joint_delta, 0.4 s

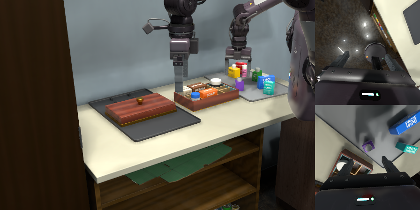R joints 16 129 -43 113 -55 26 21, 291 -542 100, 0 0 -100, -99 16 0, 87. L joints 159 27 -140 96 -81 56 135, 463 228 331, 0 0 -100, 0 -100 0, 110. Torso joints 702. Base. Camera 346 1234 682, 17 -91 -39, -99 -17 -4

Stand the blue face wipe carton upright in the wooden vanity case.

R555587314511599526229500 L499499500499500500500500 B500500500
